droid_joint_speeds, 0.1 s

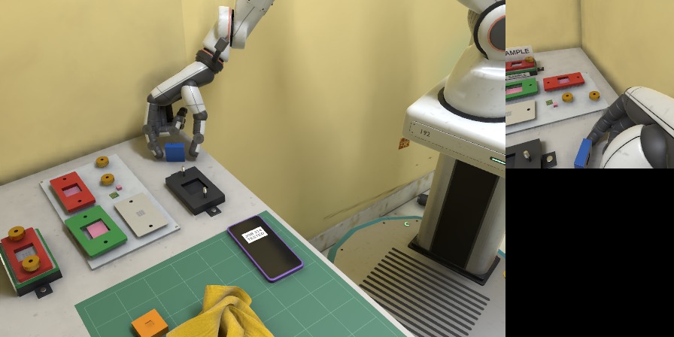R joints 61 40 102 73 39 -82, 526 -460 824, 38 40 -83, 67 -74 -5, 33, tips 21 29 176, 21 105 178, 9 61 105, -14 57 94, -30 55 84. Torso joints 503. Camera 1086 258 1449, -60 -53 -60, -66 75 0

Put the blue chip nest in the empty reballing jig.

[0.12, 0.12, 0.04, 0.28, 0.37, -0.40, 0.76, 0.000, 0.000, 0.000, 0.000, 0.000, 0.000, 0.000, 0.000, 0.000, 0.000, 0.000, 0.000, 0.000, 0.000, 0.000, 0.001]
